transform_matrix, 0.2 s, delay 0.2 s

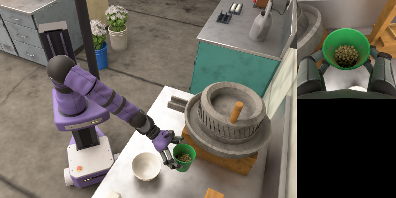R 597 401 186, 61 58 -55, 69 -72 0, 69, tips 18 -42 146, 18 43 146, -18 39 147, -18 -40 146. Camera 1016 97 1018, -67 24 -70, 33 94 1
matrix: 0.396 0.689 0.606 0.597 0.376 -0.724 0.578 0.401 0.838 -0.002 -0.546 0.186; gripper: 0.069; thumb: 0.018 -0.042 0.146; index: 0.018 0.043 0.146; middle: -0.018 0.039 0.147; ring: -0.018 -0.040 0.146

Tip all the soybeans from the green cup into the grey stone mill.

matrix: 0.340 0.783 0.521 0.563 0.420 -0.622 0.661 0.439 0.841 -0.006 -0.540 0.278; gripper: 0.054; thumb: 0.018 -0.031 0.145; index: 0.018 0.025 0.144; middle: -0.018 0.021 0.144; ring: -0.018 -0.022 0.143
